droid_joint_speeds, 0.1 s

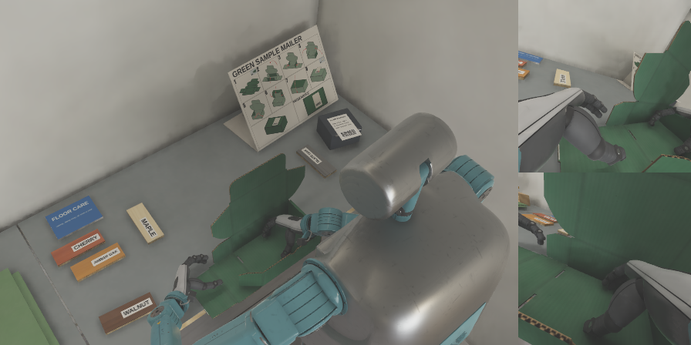R joints 7 13 -45 106 -7 -56 62, 394 -2 840, 7 41 -91, 100 -5 6, 72, tips 15 4 124, 21 90 126, 4 91 125. L joints 27 54 -63 77 -9 34 126, 423 212 865, -10 -90 -42, -99 11 -1, 71, tips 15 -4 124, 21 -91 125, 4 -90 126. Torso joints 387. Base. Camera -261 593 2181, 51 -41 -75, -62 -79 1

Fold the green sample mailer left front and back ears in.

[0.01, 0.00, 0.00, 0.00, 0.01, 0.00, 0.00, 0.22, 0.000, 0.000, 0.000, 0.000, 0.000, 0.000, 0.000, 0.000, 0.000, 0.42, -0.34, -0.30, -0.36, -0.28, 0.22, 0.26, 0.26, 0.000, 0.000, 0.000, 0.000, 0.000, 0.000, 0.000, 0.000, 0.000, 0.000, 0.000, 0.000, 0.00]
